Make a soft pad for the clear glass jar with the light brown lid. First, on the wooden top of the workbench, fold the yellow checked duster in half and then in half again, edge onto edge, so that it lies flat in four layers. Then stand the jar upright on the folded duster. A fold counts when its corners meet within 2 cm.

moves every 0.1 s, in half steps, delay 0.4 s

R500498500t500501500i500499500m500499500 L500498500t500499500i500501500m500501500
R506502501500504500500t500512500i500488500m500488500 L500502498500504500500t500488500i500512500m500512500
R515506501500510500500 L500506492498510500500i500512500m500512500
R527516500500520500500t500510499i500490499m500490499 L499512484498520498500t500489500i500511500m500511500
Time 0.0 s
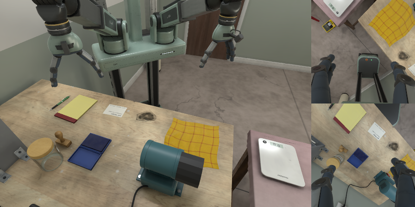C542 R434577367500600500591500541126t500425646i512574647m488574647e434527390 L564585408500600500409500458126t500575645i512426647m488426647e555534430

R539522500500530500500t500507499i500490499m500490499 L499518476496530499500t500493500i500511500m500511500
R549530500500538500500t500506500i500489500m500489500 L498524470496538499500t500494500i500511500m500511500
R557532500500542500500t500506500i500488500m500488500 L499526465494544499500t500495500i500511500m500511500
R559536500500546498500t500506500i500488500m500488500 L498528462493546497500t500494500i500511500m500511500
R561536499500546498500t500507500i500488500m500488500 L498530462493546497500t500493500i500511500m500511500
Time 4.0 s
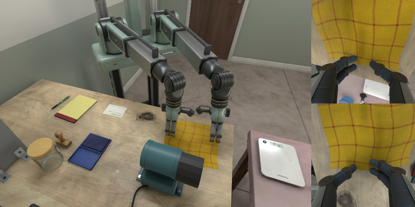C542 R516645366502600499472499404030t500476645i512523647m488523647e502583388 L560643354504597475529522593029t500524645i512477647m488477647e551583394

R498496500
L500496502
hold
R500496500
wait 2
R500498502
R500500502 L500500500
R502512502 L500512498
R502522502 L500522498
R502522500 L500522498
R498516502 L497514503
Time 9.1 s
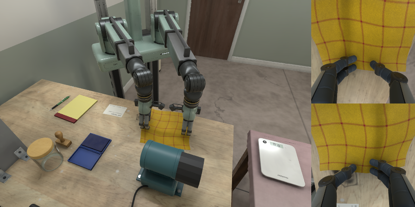C542 R488648378501600500479500402030t500476645i512523647m488523647e478585401 L533648369499600500520500598030t500525646i512477647m488477646e530585394

R502504500t500505500i500494500m500495500 Lt500495500i500505500m500504500
Rt500505500i500494500m500495500 L498504500t500495500i500505500m500504500
Rt500505500i500495500m500496500 Lt500495500i500505500m500504500
Rt500505500i500494500m500496500 Lt500495500i500505500m500504501
Rt500505500i500495500m500496500 Lt500495500i500505500m500504501
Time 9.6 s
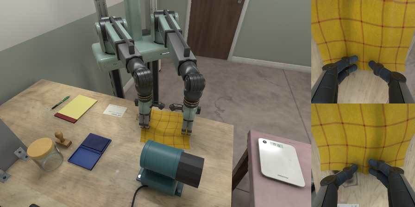C542 R488648378501600499480500402023t500480645i512519647m488520646e478585401 L533648369499600500520500598023t500521645i512481647m488480646e531586394

Rt500504500i500495500m500496500 Lt500496500i500505500m500504500
Rt500504501i500495500m500496501 Lt500496500i500505500m500505500
Rt500504501i500495500m500496501 Lt500496500i500505500m500504500
Rt500504500i500495500m500496500 Lt500496500i500505500m500504500
Rt500501500i500494500m500495500 Lt500496500i500505500m500504500
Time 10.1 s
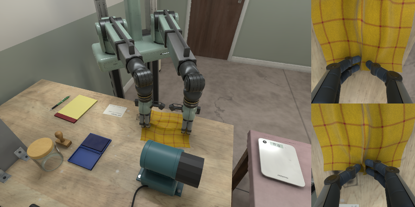C542 R488648378501600500479500402009t500487645i512512647m488514646e478585401 L532648369499600500520501598010t500514645i512487647m488485646e530586394

Ri500493499m500495500 L502506500t500496500i500505500m500504500
Ri500498499m500495500 Lt500496500i500505500m500504500
Rm500495500 Lt500501500i500506500m500504501
R500504502m500495500 L500504500t500500499i500501499m500505500
Rt500505498i500494498m500498499 Lm500506500
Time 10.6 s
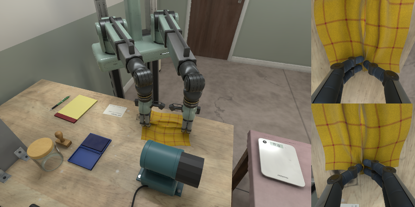C542 R488647378501600500479500402002t500489646i512508648m488508647e478585401 L532648369499600500520501598000t500509645i512494647m488491646e530586394

Rt500509496i500490496m500496497 Lm500506499
Rt500512495i500488496m500494496 Lt500495499i500505499m500502499
Lt500492497i500509498m500504498
Ri500489496 Lt500489495i500511496m500506496
R502504500
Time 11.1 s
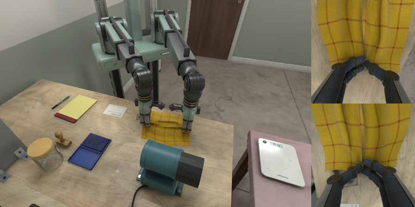C542 R488648378501600500479500402000t500489646i512508647m488503647e478585401 L532648369498600500520501598000t500510646i512495647m488496647e530586394

Lm500506497
L500504500
R504504499 L498504500
hold
L498506500
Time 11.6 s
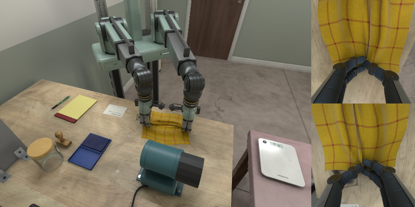C542 R488648378502600500479500402000t500490645i512507647m488503646e478585401 L532648369499600500520500598000t500509645i512497647m488497646e530586394

hold
L498504500
hold
R502504500
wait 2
R500486498496500501500 L497486497496500501500
R497466495493502504500 L494466491492502502500
R494436489487504505500 L488434482484504503500
R489412486481508506500 L484410473480508504500
R484400481475514509500 L477400458475514507500
R479404476470520513500 L470404445471520510500
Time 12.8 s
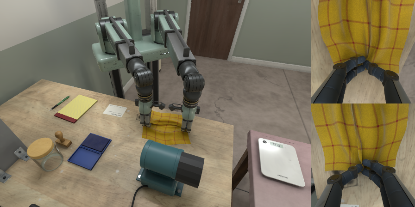C542 R489647378501600499479500402000t500490645i512507648m488503646e478585401 L532648369498600500520501598000t500509645i512497647m488497646e530586394

R476418472468526515500 L463418434468526513500
R476436472468528515500 L460434429468530513500
R477450470468530513500 L458450425468532513500
R480466474470530511500 L460464429468530513500
R489500486477524509500 L471500451475524509500
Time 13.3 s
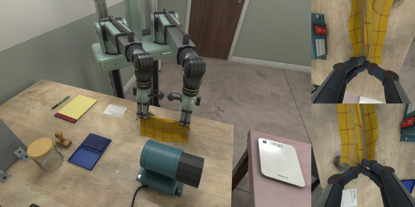C542 R486631374496599485473485405000t500491645i512505647m488503646e478572406 L528631362494599486527515595000t500509645i512497647m488497646e529572396

R501536504485516505500 L490536482485516505500
R517554533 L513554522
R533552558498504500500 L532552553
R545542578 L545542576
R551538585 L551538585
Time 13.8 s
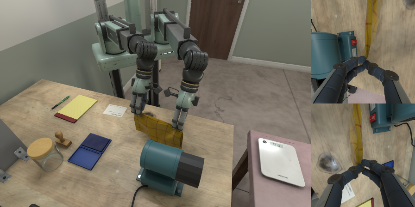C542 R481621368482593467457462418000t500491645i512505647m488503646e481568411 L519621347480592467543538582000t500509645i512498647m488497646e529567392

R551540585 L551540587
R548544582 L548546584
R545550578 L545550578
R542550573 L542552573
R535546560 L535544560
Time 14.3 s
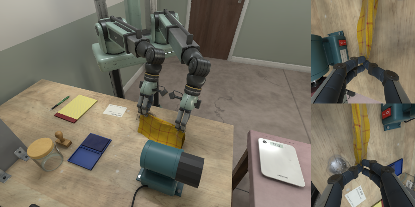C542 R487632379479591465454459421000t500491645i512505647m488503646e487576422 L525631357479591465546541579000t500509645i512498647m488497646e534576403

R526536548 L528536547
R516522527 L516520527
L507510513
hold
hold
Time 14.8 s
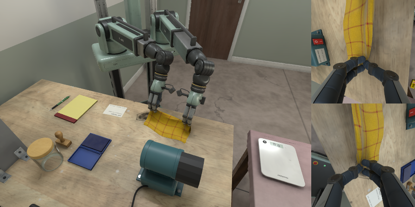C542 R497642395479591465454459421000t500491645i512505647m488503646e493585436 L535642373478591465546541579000t500509645i512498647m488497646e542585419

hold
Rt500509496m500494497 Lt500491496m500505498
Rt500503498i500498498m500500499 L500498500t500496498i500501498m500499499
Rt500493499i500510499m500511500 Lt500507500i500489500m500488501
Rt500485501i500517500m500518501 Lt500515500i500480500m500481501
Rt500485501i500517500m500518501 Lt500516501i500480501m500482501
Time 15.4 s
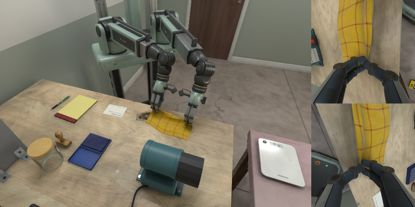C542 R499645399480591465454460421000t500491645i512505647m488503646e494587438 L537645376479591465546541579000t500509645i512498647m488497646e543587422

R500498502i500511501m500511501 Li500487500
Ri500505500m500505500 Lt500504500i500495500m500495500
hold
L500498500502500498500
R503498503509500494500 L503498503509500494500
R506496509517500486500 L506496509520502488500
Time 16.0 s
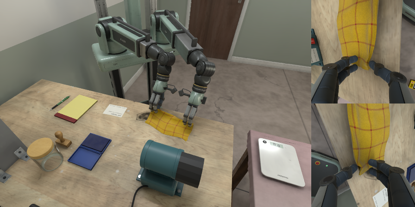C542 R499645399480591465454460421027t500477645i512521646m488522647e494587438 L537645376479591465546541579028t500523645i512478647m488479646e543587422

R506496511526500480500 L507498513527502484500
R507498513530500479500 L507498513533502483500
R507504513532500479500 L507502513533500481500
R509508512533500481500 L509506512533500481500
R507512513531500481500 L507512513531500481500
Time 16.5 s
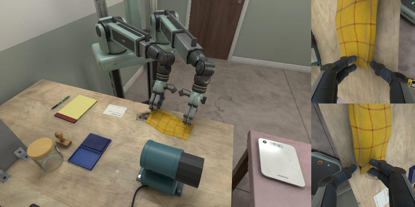C542 R499645399481593467453462420030t500476645i512523646m488523647e493586437 L537645377480592468546538580030t500524645i512477646m488477646e542586420

R506514511527500484500 L506514511529500484500
R504510509518500488500 L504512507520500490500
R503502503511504494500 L503502503511502494500
R500480498503516497500 L498480502503516497500
R496460491504530499500 L498460500500532500500
